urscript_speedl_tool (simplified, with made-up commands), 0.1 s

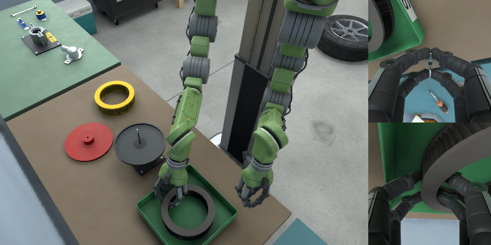R -52 940 428, -17 91 -38, 87 -4 -49, 17, tips 18 -17 146, 18 16 146, -18 16 147, -18 -16 146. L 209 872 394, -10 96 -27, 96 17 24, 0, tips 19 8 145, 18 -6 146, -18 -6 145, -18 7 146. Base. Camera 983, 0 77 63, 100 0 0

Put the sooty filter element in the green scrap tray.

right: speedl(in_tool([0.000, 0.000, 0.000, 0.00, 0.00, 0.00]), a=5)
right: rq_move(217)
right: set_thumb([0.000, 0.000, 0.000])
right: set_index([0.000, 0.013, 0.002])
right: set_middle([0.000, 0.014, 0.002])
right: set_ring([0.000, -0.013, 0.001])
left: speedl(in_tool([0.000, 0.000, 0.000, 0.00, 0.00, 0.00]), a=5)
left: rq_move(255)
left: set_thumb([0.000, 0.000, 0.000])
left: set_index([0.000, 0.000, 0.000])
left: set_middle([0.000, 0.000, 0.000])
left: set_ring([0.000, 0.000, 0.000])
set_base([0.000, 0.000, 0.00])
